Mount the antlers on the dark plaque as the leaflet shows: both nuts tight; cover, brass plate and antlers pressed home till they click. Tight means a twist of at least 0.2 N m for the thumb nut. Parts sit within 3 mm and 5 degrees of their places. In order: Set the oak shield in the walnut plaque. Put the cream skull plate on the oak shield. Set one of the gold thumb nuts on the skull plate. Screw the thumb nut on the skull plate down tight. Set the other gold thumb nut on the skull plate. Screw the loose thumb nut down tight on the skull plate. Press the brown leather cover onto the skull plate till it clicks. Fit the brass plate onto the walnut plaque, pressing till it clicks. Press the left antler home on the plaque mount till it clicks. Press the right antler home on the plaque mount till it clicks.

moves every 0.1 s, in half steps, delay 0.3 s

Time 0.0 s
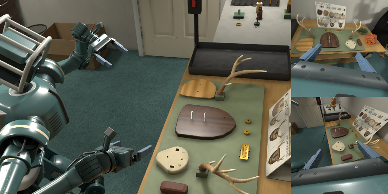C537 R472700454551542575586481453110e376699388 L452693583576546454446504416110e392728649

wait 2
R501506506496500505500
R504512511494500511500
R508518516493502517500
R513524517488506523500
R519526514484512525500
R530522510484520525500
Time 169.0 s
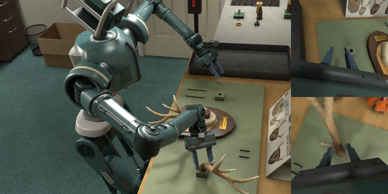C537 R530764482508587451404494473046e483693452 L571752623554571456437500423036e490677689

R500500500500500500460
R500500500500500500460
R500500500500500500464
hold
hold
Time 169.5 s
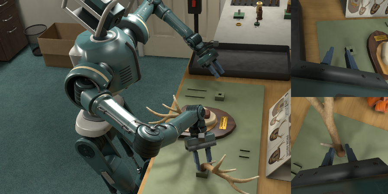C537 R530764481509587451404494473031e483693452 L570752623554571456437500423036e490677689

R500496500
R500482500
R502458501
R502424504500492500500
R503410510497484500500
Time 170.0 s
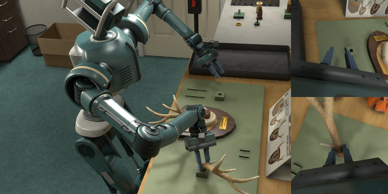C537 R530764481509587451404494473021e483693452 L571752623554571456437500423036e490677689

R505410516497470500500e496450489
R508418523498460499500e494448491
R510426527498454499500
R509432529498452499500
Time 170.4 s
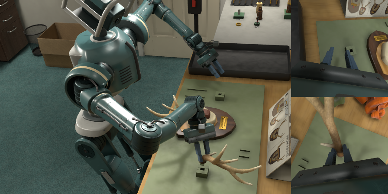C537 R530754482510587452405494469021e482686450 L570752623554571456437500423036e490677689

R509434529498454499500
R507434528497454498500
R507434530497454498500
R507438530498454499500
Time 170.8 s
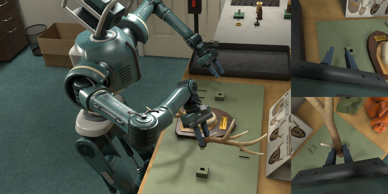C537 R532735488526587458421494439021e480677448 L571752623554571456437500423036e490677689

R507444535498452499500
R505454544498452499500e489474494
R505466554498454499500e500480503
R506478562498454499500e510490510
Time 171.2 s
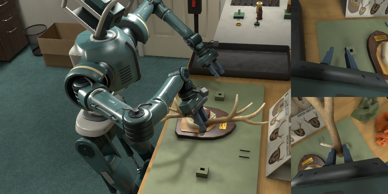C537 R534721494540586468447494416021e477670446 L570752623554571456437500423036e490677689

R509490569500454497500e516496515
R507496575500452497500e520498517
R506498576498452499500e523500519
R504500575500454500500e523504519
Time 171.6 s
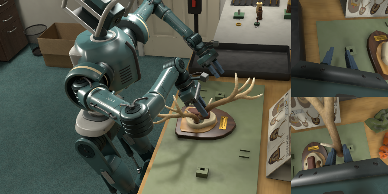C537 R535714505549585483479493403021e477666446 L570752623554571456437500423036e490677689

R504500575501454498500e522502521
R504500575501454498500
R504500575501454498500
R502500574503452500500
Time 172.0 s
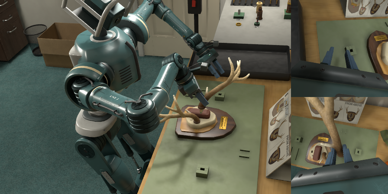C537 R537713519553585498510492401021e482666451 L571752623554571456437500423036e490677689

R502498574503452500500
R502498574504454501500
R502498574504454501500
R501500573503452500500
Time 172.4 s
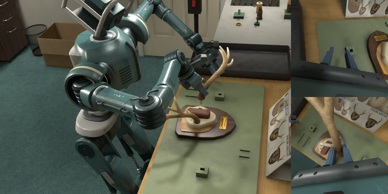C537 R538714535550585517543493410021e487667456 L571752623554571456437500423036e490677689

R500506567503452500500
R499514562504454501500
R498526553503454502500
R497536545502452501500
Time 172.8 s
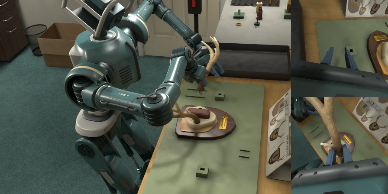C537 R539714553539585537574495433021e493670462 L571752623554571456437500423036e490677689

R495548536503452500500
R496558529503454500500
R495562526503454500500 L500500500
R495562526504454501500
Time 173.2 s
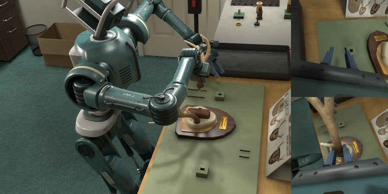C537 R538719564522584549593497463021e498676469 L571752623554571456437500423036e490677689

R495562526503454502500
R496560522502456501500
R496554519503462500500
R496548515503468500500
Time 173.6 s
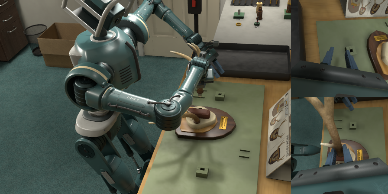C537 R538730570507583555600497492021e500687474 L571752623554571456437500423036e490677689

R498540509501480498500
R501534506500490500500
R500520503
hold
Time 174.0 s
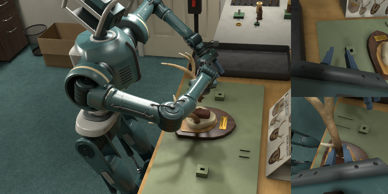C537 R537744575487582555597498525021e502696483 L571752623554571456437500423036e490677689

hold
hold
hold
hold
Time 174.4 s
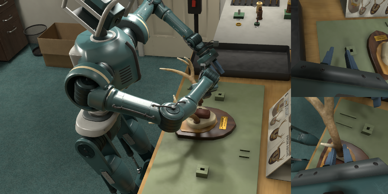C537 R537749576485582555596498529021e502699485 L571752623554571456437500423036e490677689

hold
R500502500
R500506500
R498510499
R500512497503500500500
R501512498
R500512500
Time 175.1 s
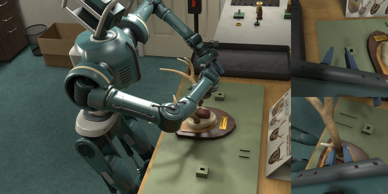C537 R537749576485583554596498529021e502699485 L571752623554571456437500423036e490677689

R500510500
R501510498502498501500
R501510498
R500510500
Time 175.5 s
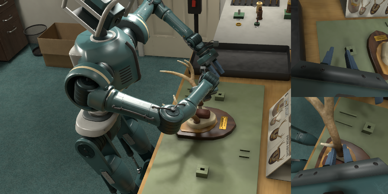C537 R537752575485582555596498529021e501700485 L571752623554571456437500423036e490677689

R500512500
R500512500
R500510500
R500510500
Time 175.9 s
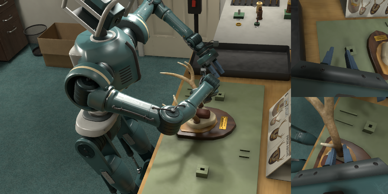C537 R537754575485582555595498530021e501702485 L571752623554571456437500423036e490677689

R500510500
R500510500
R500512497499500502500
R499514494
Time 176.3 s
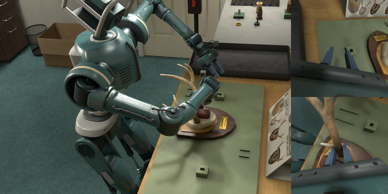C537 R537757575484582555595498530021e501703486 L571752623554571456437500423036e490677689

R498520493498500503500
R499524492496500502500
R497528490
R498534489495500504500
R497538488493500502500
R496542485
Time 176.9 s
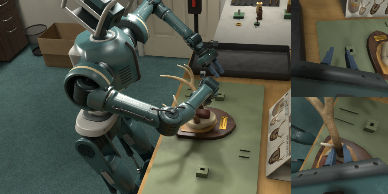C537 R537758575485582556595497530021e500704486 L570752623554571456437500423036e490677689

R496548485492500504500
R496550482489500504500
R503502500500500500500
hold
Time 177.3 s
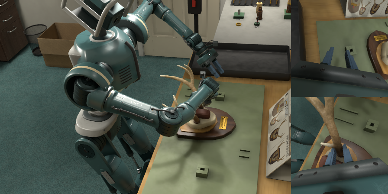C537 R537758575485581556595497530021e500704485 L570752623555571456437500423036e490677689

hold
L500498500
hold
hold
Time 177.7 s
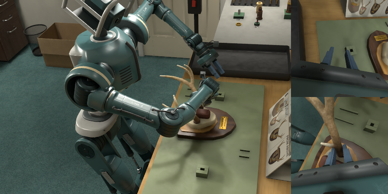C537 R537758575485581556595497530021e500704485 L571752622554571456437500423036e490677689

R503498500
R503496500
R503494500
R503492500
hold
hold
R500500500
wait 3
R500500500500500500539
hold
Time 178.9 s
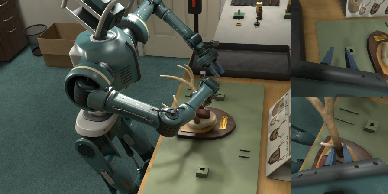C537 R537758575485581556595497530021e500704485 L571752623554571456437500423036e490677689

hold
hold
hold
hold
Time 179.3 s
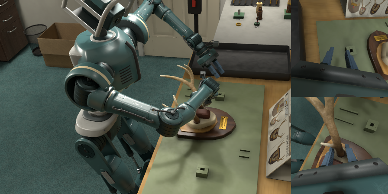C537 R537758575485581556595497530040e500704485 L571752623554571456437500423036e490677689

R501492496
R505472484
R511450466500502500500
R509434447500508500500
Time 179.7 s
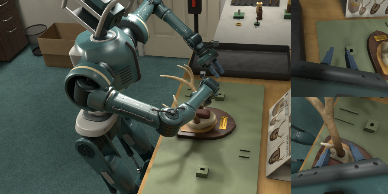C537 R537758575485581556595497530060e500704485 L571752623554571456437500423036e490677689

R505430429502520501500
R497430416504534501500
R492434407507544500500
R488438402507548500500
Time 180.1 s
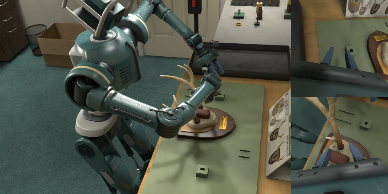C537 R538746567488581557597497526060e499699479 L571752623554571456437500423036e490677689

R488440402507550500500
R488440402506552502500
R487440400506552502500
R488442399507552500500
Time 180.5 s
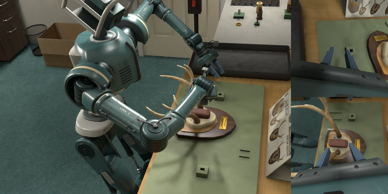C537 R536732547507578562600496493060e488693457 L571752623554571456437500423036e490677689

R488444399507552500500
R488444402506550502500e407464451
R488448409506546502500
R489454420504540501500
